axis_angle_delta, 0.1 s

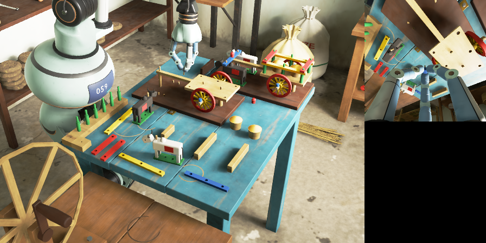R 385 26 167, 0 -14 -99, 96 26 -4, 7, tips 0 -12 146, 10 6 146, -10 5 146. Base. Camera 1020 -1065 849, -41 70 -58, 86 51 -1

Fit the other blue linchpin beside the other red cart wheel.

position: 2.5 4.9 -0.1; rotation: -0.15 0.08 0.98 4.1; gripper: 0.0; thumb: 0.0 0.6 -0.2; index: -0.7 -0.4 -0.4; middle: 0.7 -0.4 -0.4
